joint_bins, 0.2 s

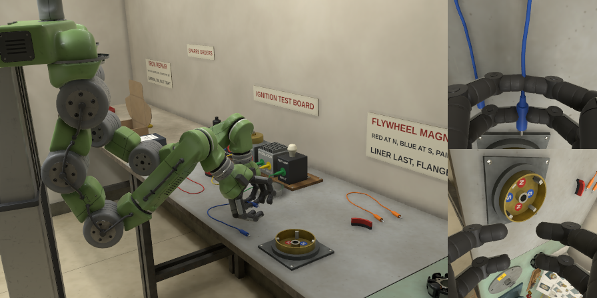R joints 7 -22 34 121 141 114 117, 492 -256 144, 63 -10 -77, 75 34 57, 26, tips 18 -21 131, 18 21 130, -18 21 131, -18 -21 131. L joints -28 15 29 70 128 138 -7, 529 -43 57, 9 -6 -99, 95 31 7, 0, tips 17 5 129, 18 -4 129, -18 -10 128, -18 11 128. Torso joints 667. Base. Camera 79 -1307 673, 27 91 -30, 95 -30 -5

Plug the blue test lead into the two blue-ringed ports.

108 128 127 121 118 140 140 53 128 128 128 128 128 128 128 128 128 128 128 128 144 84 137 185 146 111 127 0 128 128 128 128 128 128 128 128 128 128 128 128 128 128 128 128
